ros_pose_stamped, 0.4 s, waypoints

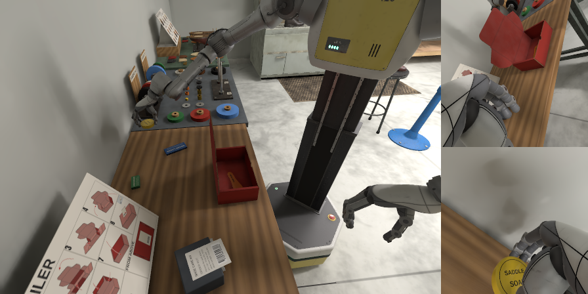R 451 -754 102, 4 1 -100, 70 -72 2, 61, tips 12 11 134, 25 88 135, 6 90 135, -11 84 132. L 518 218 244, 26 1 -96, -6 100 0, 59, tips 12 -13 134, 25 -88 135, 7 -88 136, -12 -89 131. Base. Camera 925 111 715, -59 -48 -65, -62 79 -2
right_pose: {position: {x: 0.4506, y: -0.7545, z: 0.1017}, orientation: {x: 0.926, y: 0.377, z: 0.021, w: 0.001}}
right_gripper: {position: 0.0611}
right_thumb: {thumb_x: 0.0122, thumb_y: 0.0114, thumb_z: 0.1338}
right_index: {index_x: 0.0249, index_y: 0.0876, index_z: 0.1353}
right_middle: {middle_x: 0.0065, middle_y: 0.0899, middle_z: 0.1351}
right_ring: {ring_x: -0.0114, ring_y: 0.0837, ring_z: 0.1316}
left_pose: {position: {x: 0.5176, y: 0.2179, z: 0.2438}, orientation: {x: -0.028, y: 0.991, z: 0.003, w: 0.133}}
left_gripper: {position: 0.0594}
left_thumb: {thumb_x: 0.0124, thumb_y: -0.0128, thumb_z: 0.1340}
left_index: {index_x: 0.0253, index_y: -0.0883, index_z: 0.1353}
left_middle: {middle_x: 0.0066, middle_y: -0.0884, middle_z: 0.1355}
left_ring: {ring_x: -0.0116, ring_y: -0.0890, ring_z: 0.1311}
base: {forward: 0.0000, left: 0.0000, turn_left: 0.000}

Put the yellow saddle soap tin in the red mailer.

right_pose: {position: {x: 0.3701, y: -0.6381, z: 0.1139}, orientation: {x: 0.911, y: 0.413, z: 0.019, w: 0.001}}
right_gripper: {position: 0.0463}
right_thumb: {thumb_x: 0.0122, thumb_y: 0.0304, thumb_z: 0.1318}
right_index: {index_x: 0.0240, index_y: 0.0777, index_z: 0.1343}
right_middle: {middle_x: 0.0065, middle_y: 0.0832, middle_z: 0.1342}
right_ring: {ring_x: -0.0113, ring_y: 0.0811, ring_z: 0.1314}
left_pose: {position: {x: 0.5181, y: 0.2177, z: 0.2436}, orientation: {x: -0.028, y: 0.991, z: 0.002, w: 0.133}}
left_gripper: {position: 0.0596}
left_thumb: {thumb_x: 0.0120, thumb_y: -0.0131, thumb_z: 0.1339}
left_index: {index_x: 0.0253, index_y: -0.0885, index_z: 0.1354}
left_middle: {middle_x: 0.0066, middle_y: -0.0882, middle_z: 0.1356}
left_ring: {ring_x: -0.0115, ring_y: -0.0892, ring_z: 0.1311}
base: {forward: 0.0000, left: 0.0001, turn_left: 0.000}
